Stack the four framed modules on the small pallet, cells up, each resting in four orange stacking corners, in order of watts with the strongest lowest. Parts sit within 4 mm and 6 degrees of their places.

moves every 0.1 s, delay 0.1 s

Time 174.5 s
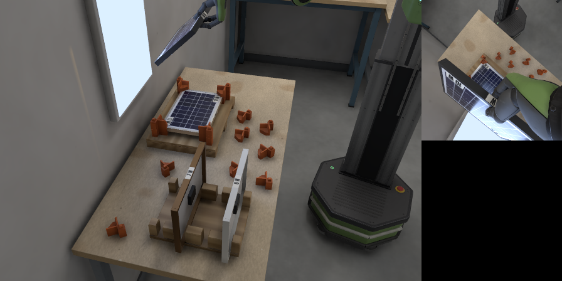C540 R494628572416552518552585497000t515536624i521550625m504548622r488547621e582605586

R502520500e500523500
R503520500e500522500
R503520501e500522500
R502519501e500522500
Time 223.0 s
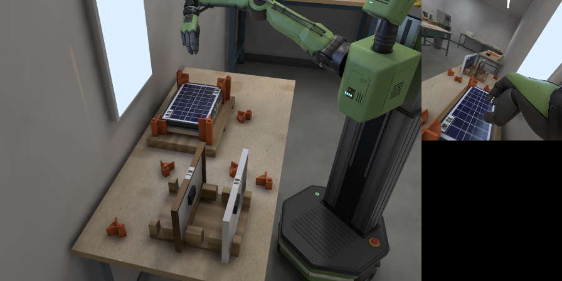C540 R490668603516594470472475407023t515528624i524566625m506566625r490541565e554632621

R533447488489500483500
R533446488489501483500
R533446488489502484500
R532447488490503485500
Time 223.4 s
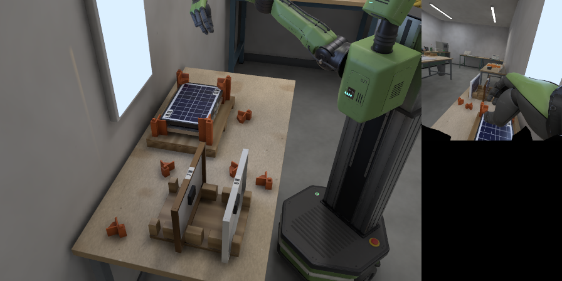C540 R503647598536583457465469411023t515528624i524566625m506566625r490540566e561626625

R533449489491503484500
R534451491491502484500
R532458493492502486500
R528466496494501488500
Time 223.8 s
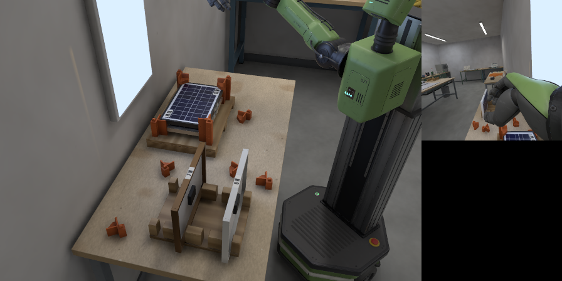C540 R520620592553564444453466418023t515528624i524566625m506566625r490540566e571625633

R522477497496500490500
R516486498497499492500
R508494499
hold
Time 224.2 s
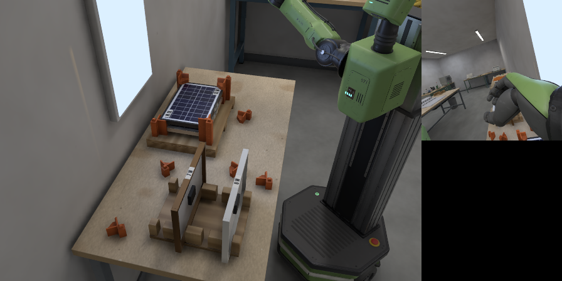C540 R531608590561551440448469420023t515528624i524566625m506566625r490540566e575627637

hold
hold
R501500499
B502500503
R500500500500500500500 B508500511
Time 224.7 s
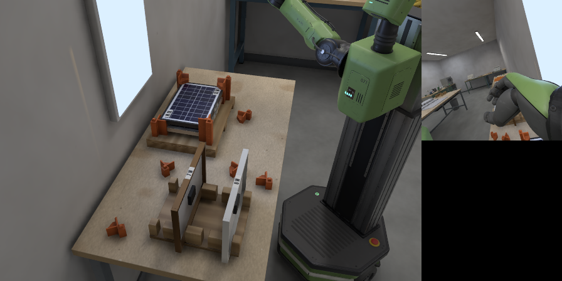C540 R531608590562550440448469420023t515528624i524566625m506566625r490540566e575628637

B516500523
R497502496 B525501536
B533501548
B539502556
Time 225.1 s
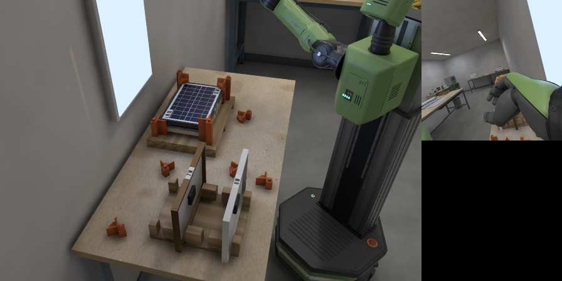C540 R524608579565550444453468417023t515528624i524566625m506566625r490540566e564628628

R500500498 B545503564
B549503570
R500500496 B552504572
B554504576
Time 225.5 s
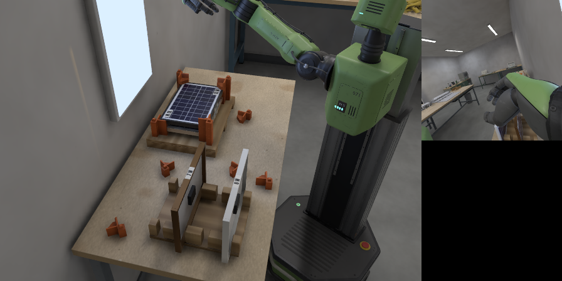C540 R504608541575550457470469410023t515528624i524566625m506566625r490540566e535628598

B554504576
B553504573
B551504570
B546503564
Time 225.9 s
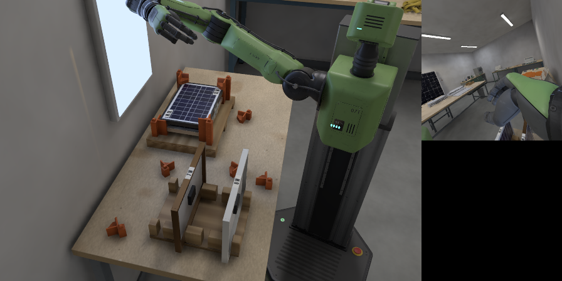C540 R491608496582550474489469406023t515528624i524566625m506566625r490540566e507628553

B541503557
B535502548
R501499503 B528502538
B520501527
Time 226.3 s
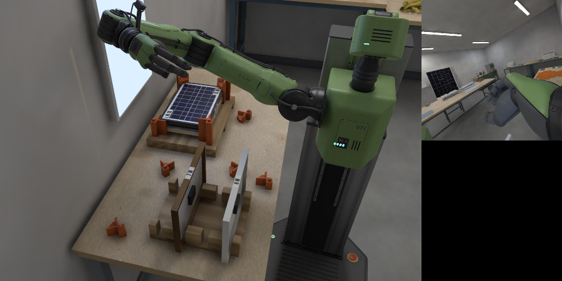C540 R488608449586550492509469405023t515528624i524566625m506566625r490540566e493628514

B512501515
R500498504
hold
hold
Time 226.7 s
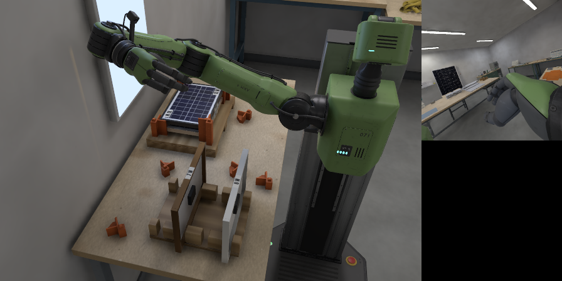C540 R489608437586550496514469406023t515528624i524566625m506566625r490540566e491628502

hold
hold
hold
hold
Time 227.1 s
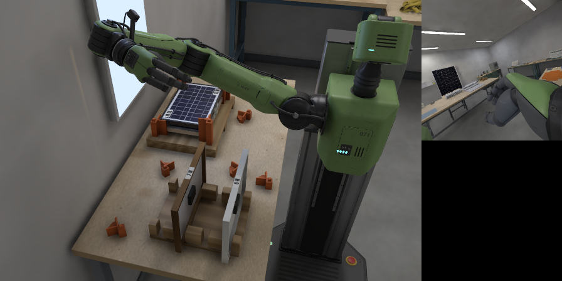C540 R489608438586550496514469406023t515528624i524566625m506566625r490540566e491628502

R494506499499500501500 B500500500
R487514496498500503500
R480524493498500505500
R476532492498500506500
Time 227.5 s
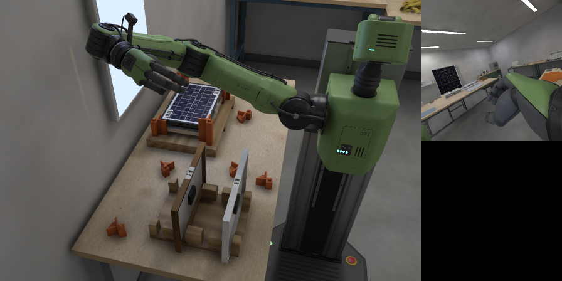C540 R486611437585552495515468407023t515528624i524566625m506566625r490540566e490628501

R472540490497500508500
R470548489497500511500
R472552487499500513500
R474553486500500514500
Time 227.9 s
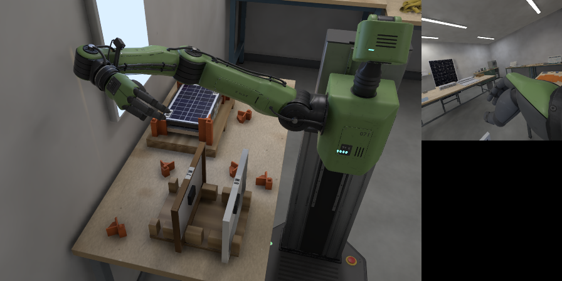C540 R473629433578562493518466408023t515528624i524566625m506566625r490540566e488629494

R477554485501500514500
R480555484501500515500
R482556482502499515500
R484556482502499515500
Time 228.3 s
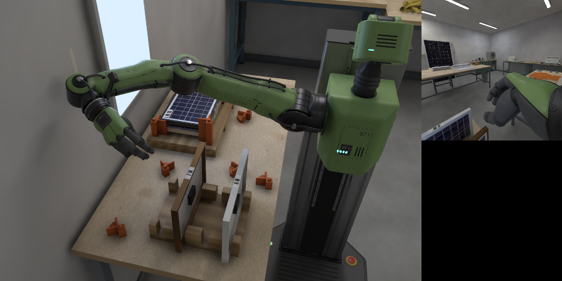C540 R463653427564576493525471408023t515528624i524566625m506566625r490540566e486632484

R484556482501500516500
R483557484501501516500
R481557488500501517500
R478556492499501518500
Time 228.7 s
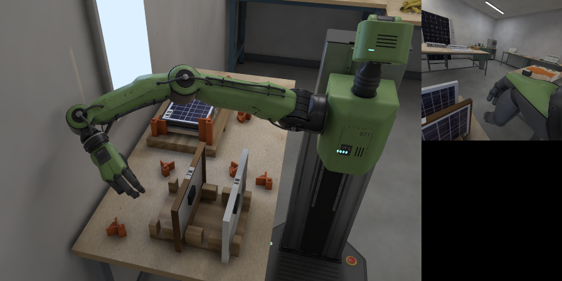C540 R455679420546589496531480407023t515528624i524566625m506566625r490540566e484636477

R472553500499502519500
R468549508498502520500
R464544518497502520500
R463538525498502519500
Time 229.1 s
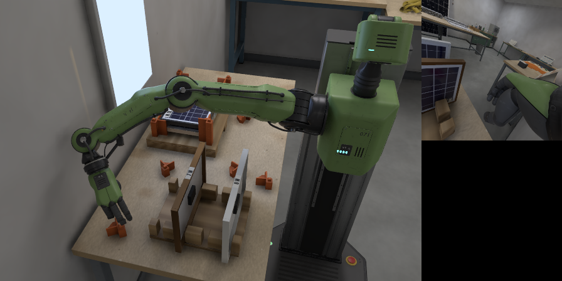C540 R443704420519598494534487407023t515528624i524566625m506566625r490540566e483642476

R466530528499501517500
R473523526500500514500
R481517521500500510500
R487514515500500507500
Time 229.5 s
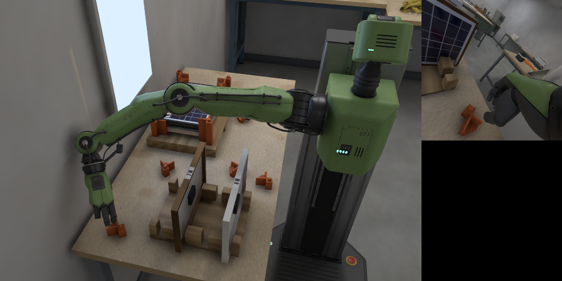C540 R427718431494599492535494406023t515528624i524566625m506566625r490540566e482649480

R493508508501500504500
R498503503
hold
R500500499500500500500
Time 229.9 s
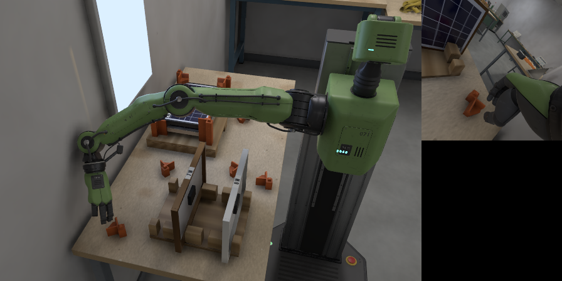C540 R424722436487599492535497406023t515528624i524566625m506566625r490540566e482651482

hold
R500500500
R501501499500500500500
R504509492499500502500
R507518486499500503500
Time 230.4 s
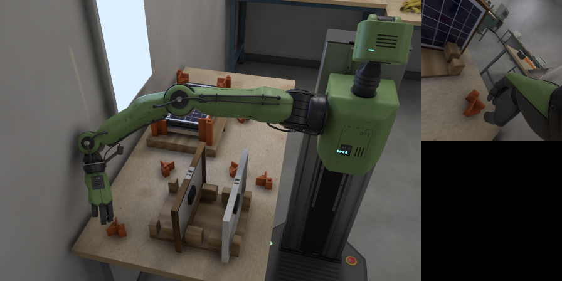C540 R424722435487599492535497406023t515528624i524566625m506566625r490540566e482651482

R506524489500501505500
R503525495500502505500
R502516499500502503500
R501506500
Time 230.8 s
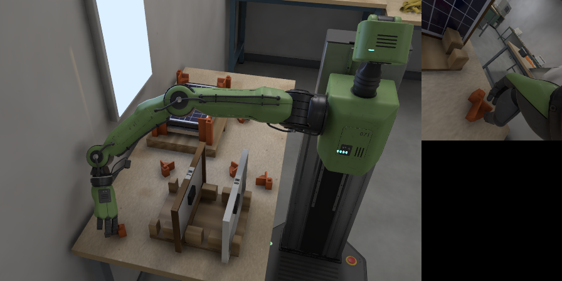C540 R426732431481598492533499406023t515528624i524566625m506566625r490540566e482652483

R500501500500500501500
hold
hold
Rt500503500i500497500m500496500
R501501500t500504500i500496500m500495500
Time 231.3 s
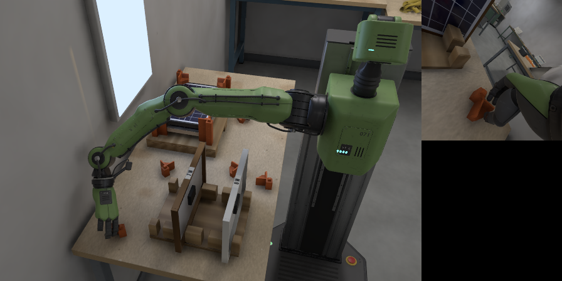C540 R426733431479598492533500406023t515528624i524566625m506566625r490540566e482653484

Rm500495500
R500501500t500503500i500496500m500495499
R500501500t500503500i500496500m500495499
Rt500503500i500496500m500495500
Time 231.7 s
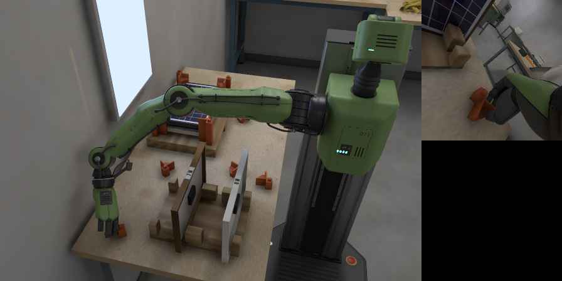C540 R426734431479597492533500406013t515532624i524561625m506559625r490540566e482653484

R500501500500500501500t500503500i500496500m500496500
R500502500t500503500i500496500m500496500
Rt500504500i500496500m501500500
Rt500504500i500496500m500501500
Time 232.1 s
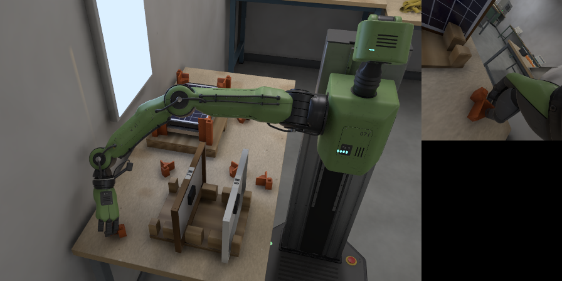C540 R426734431478597492533500406006t515535624i524556625m506555625r490540566e482653484

Rt500501500
R500499500500500499500t501506498i499497499m499495498
R500491500500499497500t502514495i498494497m499492497r500500497
R498483499499499497500t502520492i497491496m499490495
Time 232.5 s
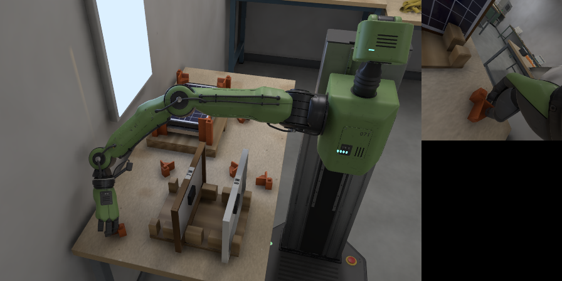C540 R426733431479598492533500406004t515536624i524555625m506555625r490540566e482653484

R492483491496503501500t501513495i498494497m500494497r500500497
R486488482494510506500t501512496r500500497
R480494476491516510500
R478497474489519513500t501513496i499493498r500500497
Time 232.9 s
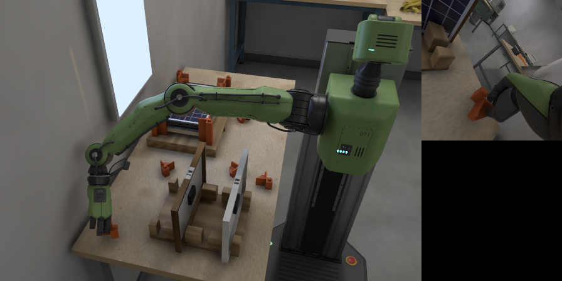C540 R421727426474596488524494403002t515537624i523555625m506554625r490540561e482652484

R479494475487521514500t501515494i499492497m500493497r500501497
R481489477487522513500t501517494
R484484479486523512500t502518493i498491496m499492496r500501498
R488480481486523512500r500501498
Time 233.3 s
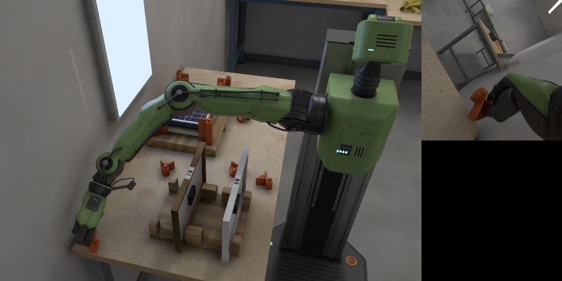C540 R411723415452586483495478403002t515537624i524554625m507554625r490541558e482653488

R491475484486523511500i498492497
R494471488486522510500
R498472492487520509500r500502499
R502475495490517506500
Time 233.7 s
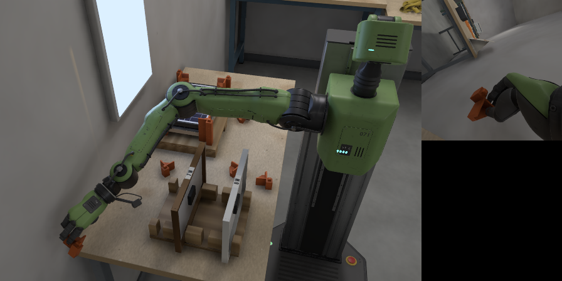C540 R407712409434574486469456416002t515538624i524555625m506554625r490542556e483658493

R503479498492514504500
R504482500494512504500
R505485501496510503500t501515494m500493497
R505486502496509502500t500512496i499494498m500494498
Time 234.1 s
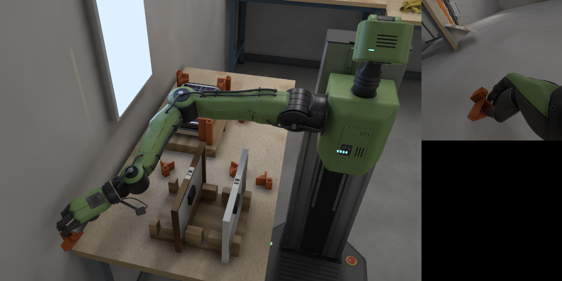C540 R408704409428569492456446428002t515538624i524555625m506554625r490544555e483663495

R506486502497509502500
R507488503497509502500
R507488504498509501500
R508488505498510501500
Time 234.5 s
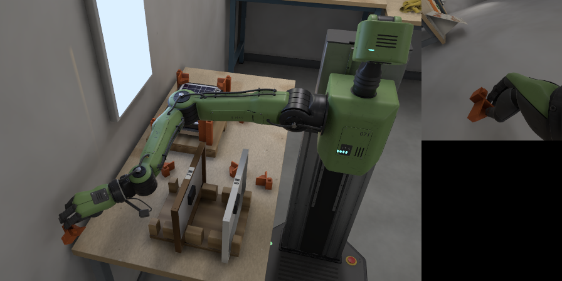C540 R410698410425567499448441438002t515537624i524555625m506555625r490544555e484666495

R511489506498510500500
R514488509499511500500
R519486513500514500500
R525486518500517499500t501513495m499493496
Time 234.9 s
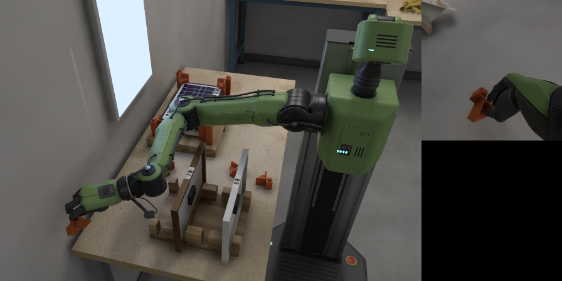C540 R416692414426566511438439450002t515537624i524555625m506554625r490544555e484671494

R531487523500519498500t501515494i498493497
R535489527501520496500t501517494i498492497m499492496
R534493527502518496500t501518493m500492496
R531496524502515496500
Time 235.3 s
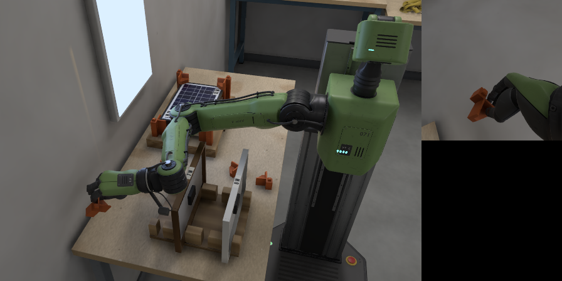C540 R430688424435569531424442469002t515537624i524554625m505554625r490544555e485676492

R524499520502512496500
R517501514502508497500
R509501508501505498500
Rt501515495i498493497m499493497
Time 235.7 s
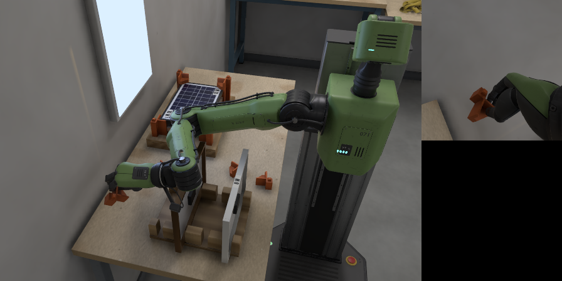C540 R440687432443571541418447479002t515537624i524554625m506554625r490544555e485678491

Rt501512496i499495498m499494497
R500500500
Rm500494497
hold
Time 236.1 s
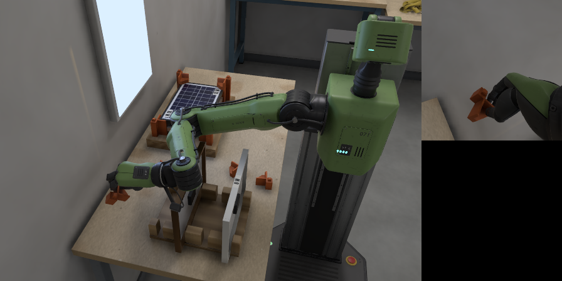C540 R440688433444572542417447480002t515537624i524555625m506554625r490544555e485679490

R500500500
R499500500
hold
hold
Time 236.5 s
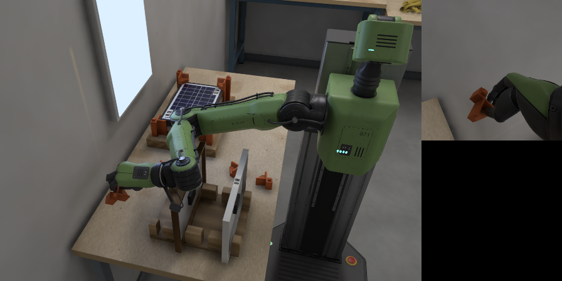C540 R440688433444572542417447480002t515537624i524555625m506554625r490544555e485679490

hold
B497500497
B489500487
B478501473
B467501459
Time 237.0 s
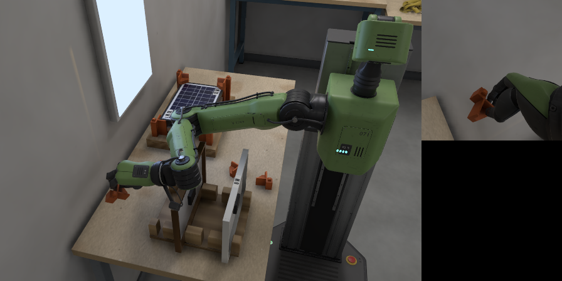C540 R439688436445572543417447481002t515537624i524555625m506554625r490544555e486678494

B457502449
R501499502 B450503440
B444503433
B441504430
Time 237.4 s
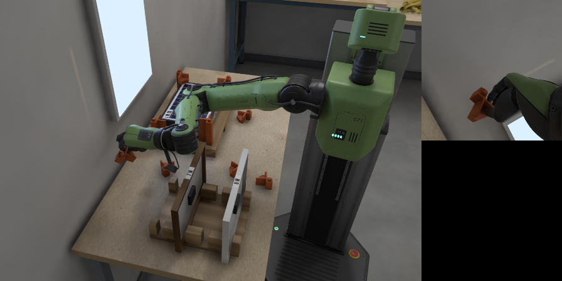C540 R439688474451572550415447492002t515537624i524555625m506554625r490544555e495678531

B440504427
B442504430
B445503435
B451503442
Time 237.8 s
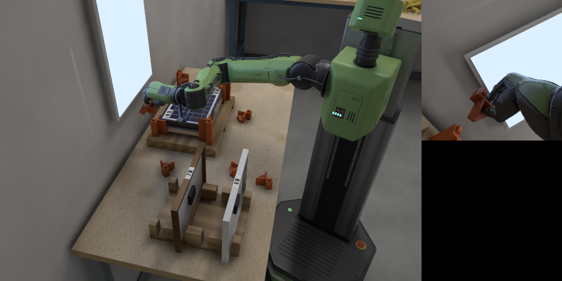C540 R453688544465572560416447513002t515537624i524555625m506554625r490544555e517678579

B460502451
B469501463
B480501477
R499500497 B491501489
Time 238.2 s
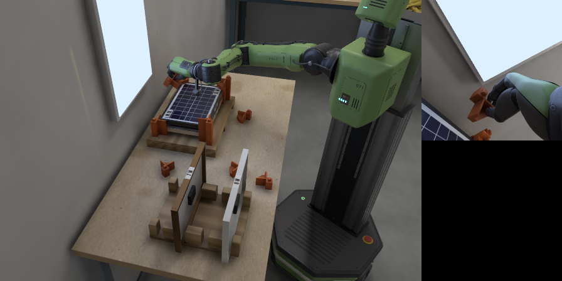C540 R470688585474572565419447526002t515537624i524555625m506554625r490544555e539678610

R499500497
hold
hold
hold
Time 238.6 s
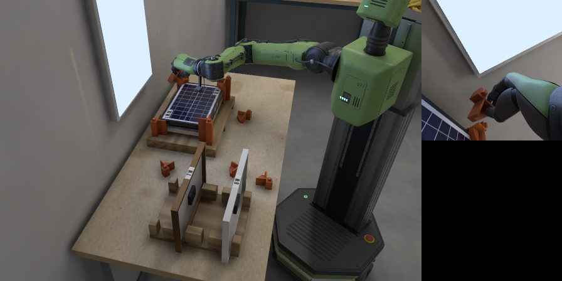C540 R472688588475572565419447527002t515537624i524555625m506554625r490544555e542679614

hold
hold
hold
R496494500498500499500
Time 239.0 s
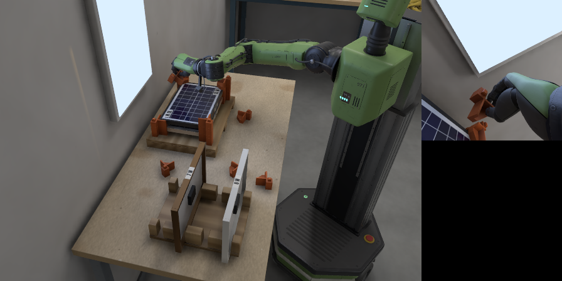C540 R472688589475572565420447527002t515537624i524555625m506554625r490544555e542679614

R492488499496500498500
R487483496494500497500
R484479493491499496500
R483477482487496494500
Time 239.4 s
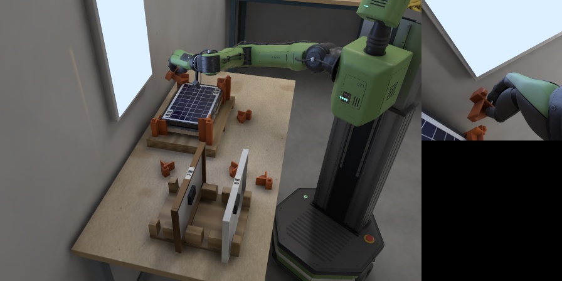C540 R469683588478576561418451531002t515537624i524555625m506554625r490544555e539681610

R484480470485492491500
R487494457485490490500t501514495i498494497m499493496
R491511449486490491500t501516494i498493497m499492496
R491523449487492491500t501514495m500493496
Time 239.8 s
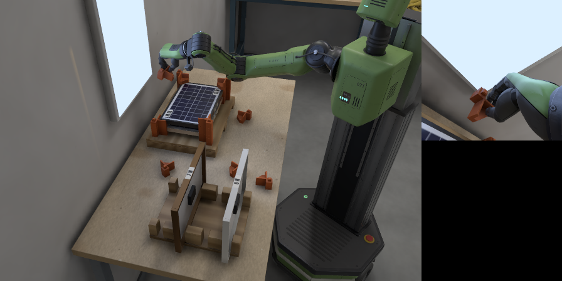C540 R462677575484590540410470531002t515537624i524555625m506554625r490544555e531687590

R489528454489494490500t501512496i499494498m500494497
R486524460491494490500t501514495i499493497m500493497
R484517464492494492500t501516494i499492497m499492496
R486512472494495495500t501517494m499491496
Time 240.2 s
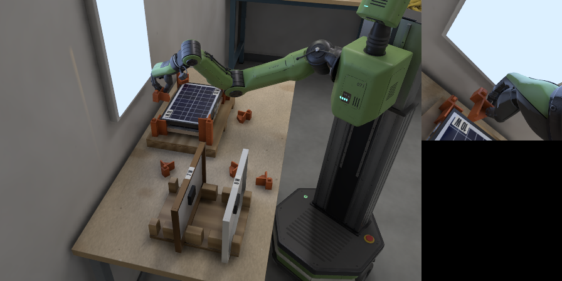C540 R458688554495597523404489524002t515537624i523555625m506554625r490544555e527692571

R490509480496497497500
R495505490t501514495i498493497m500493496
R498502496499499500500t500511496i499495498m500494497
hold
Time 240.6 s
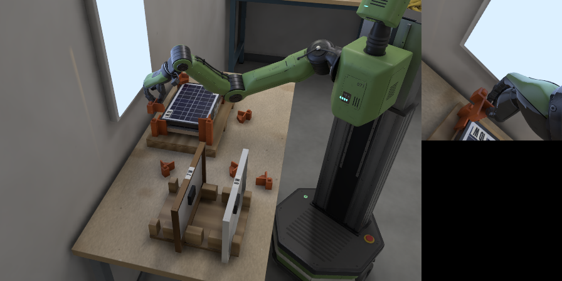C540 R453692545500599516402496519002t515537624i524555625m506554625r490544555e526691563

hold
hold
R502505508502502500500
R503510515503503499500
